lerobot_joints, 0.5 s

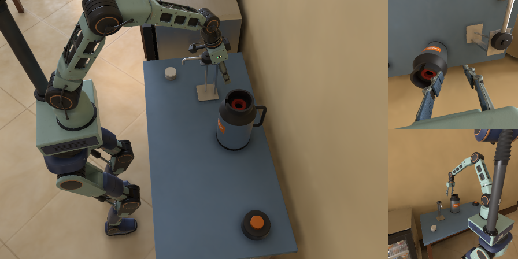R joints 14 28 25 95 -19 44 19, 615 37 324, 29 0 -96, 1 100 0, 61. Torso joints 380. Camera 278 -820 1334, 13 52 -84, 97 -24 0
{"j1.pos": 14.2, "j2.pos": 27.8, "j3.pos": 24.6, "j4.pos": 95.1, "j5.pos": -19.3, "j6.pos": 43.9, "j7.pos": 18.9, "grip.pos": 44, "t1.pos": 380.1}

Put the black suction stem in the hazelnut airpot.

{"j1.pos": 3.9, "j2.pos": 24.8, "j3.pos": 27.1, "j4.pos": 100.2, "j5.pos": -23.0, "j6.pos": 41.4, "j7.pos": 28.8, "grip.pos": 55, "t1.pos": 380.3}
